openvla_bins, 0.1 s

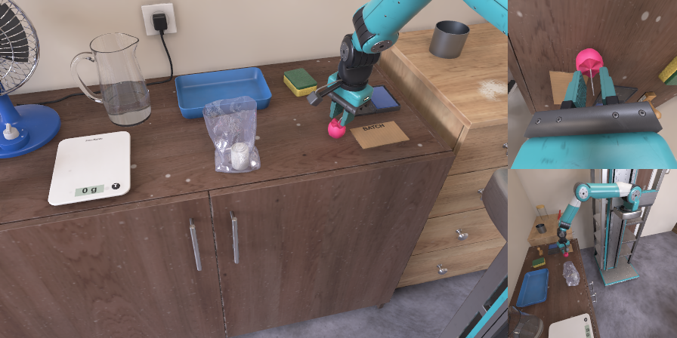R 216 -133 996, -3 62 78, -64 -61 46, 25. Camera 657, -1 -72 -69

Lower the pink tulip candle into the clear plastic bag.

128 128 128 128 128 128 68
